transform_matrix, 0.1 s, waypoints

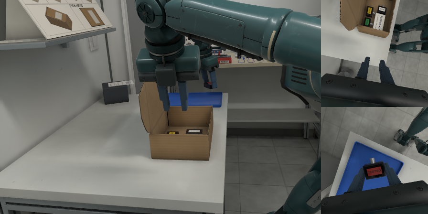R 394 -325 77, -15 -14 -98, -60 80 -2, 49. L 415 328 201, 0 -38 -92, -100 -2 0, 26. Base. Camera 298 901 387, 24 -92 -31, -97 -23 -8
right matrix: -0.783 -0.602 -0.153 0.394 -0.587 0.798 -0.135 -0.325 0.204 -0.016 -0.979 0.077; gripper: 0.049
left matrix: 0.017 -1.000 0.002 0.415 -0.923 -0.016 -0.384 0.328 0.383 0.005 -0.924 0.201; gripper: 0.026
base: 0.000 0.000 0.000

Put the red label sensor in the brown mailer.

right matrix: -0.694 -0.707 -0.133 0.393 -0.690 0.707 -0.156 -0.254 0.204 -0.017 -0.979 0.101; gripper: 0.039
left matrix: 0.012 -1.000 0.003 0.416 -0.924 -0.012 -0.382 0.328 0.382 0.002 -0.924 0.201
